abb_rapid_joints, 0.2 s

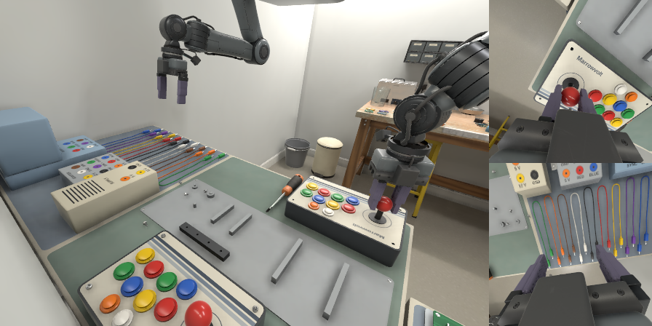R joints -31 -6 8 136 8 -95 -19, 275 -290 223, 17 0 -99, 0 -100 0, 94. L joints 13 74 -64 109 -45 -31 131, 237 395 91, 0 0 -100, 40 -92 0, 33. Torso joints 653. Base. Camera 750 375 400, -71 -51 -48, -60 80 4
T_ROB_R: MoveAbsJ [-31.2,-6.4,8.3,136.4,8.3,-95.2,-18.9], vmax, fine, tool0;
T_ROB_R: g_MoveTo 94.0;
T_ROB_L: MoveAbsJ [12.6,73.7,-63.7,109.3,-45.0,-30.5,131.2], vmax, fine, tool0;
T_ROB_L: g_MoveTo 33.4;
Set_torso [652.7];
Set_base [0.0,0.0,0.0];

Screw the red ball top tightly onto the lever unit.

T_ROB_L: MoveAbsJ [12.7,73.7,-63.8,109.3,-45.0,-30.5,130.1], vmax, fine, tool0;
T_ROB_L: g_MoveTo 27.4;
Set_base [0.0,0.1,0.0];
